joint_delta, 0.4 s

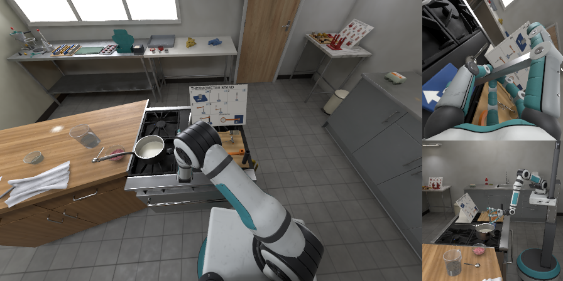R joints -55 58 108 44 -69 79, 560 429 155, 96 22 -19, 23 -97 3, 9, tips 0 -14 146, 90 -29 145, 7 10 145, -7 10 146, -89 -29 145. Torso joints 872. Base. Head 8 52. Camera 16 201 907, 61 8 -79, 14 -99 0

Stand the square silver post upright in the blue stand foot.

R500501499501500499491t499524483i500500500m494484490r508483488l500500499 B500500500 E499500
